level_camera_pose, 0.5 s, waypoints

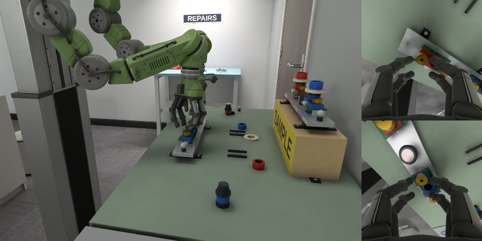R 15 280 775, -8 99 -9, 77 0 -64, 33, tips 18 -25 147, 18 25 147, -18 24 147, -18 -24 146. L 45 282 947, -9 100 -3, 30 0 -95, 33, tips 19 24 146, 18 -25 147, -18 -24 147, -18 24 146. Base. Camera 366, -1 33 95, 100 2 0
R504570444492599491577500436033t500500500i500500500m500500500r500500500 L511570487491600497530500405033t500500500i500500500m500500500r500500500 B500500500

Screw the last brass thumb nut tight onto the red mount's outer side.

R506569443498599488599500486033 L511565487491600497530500405033
